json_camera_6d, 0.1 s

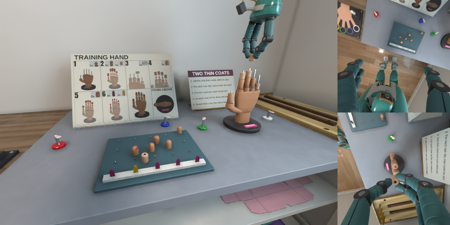R 274 -190 460, -2 91 42, -10 -42 90, 5, tips 0 -11 145, 12 13 147, -12 10 146. L -95 -217 158, 0 93 38, 88 -18 44, 126, tips 0 75 145, 12 -74 147, -12 -74 147. Base. Head -28 22. Camera 264, 0 -93 -38
{"right": {"position": [0.274, -0.190, 0.460], "rotation": [-0.995, 0.024, -0.097, -0.098, -0.419, 0.903], "gripper": 0.005, "thumb": [0.000, -0.011, 0.145], "index": [0.012, 0.013, 0.147], "middle": [-0.012, 0.010, 0.146]}, "left": {"position": [-0.095, -0.217, 0.158], "rotation": [-0.470, -0.333, 0.818, 0.883, -0.176, 0.435], "gripper": 0.126, "thumb": [0.000, 0.075, 0.145], "index": [0.012, -0.074, 0.147], "middle": [-0.012, -0.074, 0.147]}, "base": [0.000, 0.000, 0.000], "head": [-0.489, 0.385]}

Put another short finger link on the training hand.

{"right": {"position": [0.295, -0.182, 0.479], "rotation": [-1.000, -0.001, -0.008, -0.006, -0.428, 0.904], "gripper": 0.000, "thumb": [0.000, -0.002, 0.141], "index": [0.012, 0.002, 0.143], "middle": [-0.012, 0.004, 0.144]}, "left": {"position": [-0.095, -0.217, 0.158], "rotation": [-0.470, -0.333, 0.818, 0.883, -0.176, 0.436], "gripper": 0.126, "thumb": [0.000, 0.075, 0.145], "index": [0.012, -0.074, 0.147], "middle": [-0.012, -0.074, 0.147]}, "base": [0.000, 0.000, 0.000], "head": [-0.491, 0.383]}
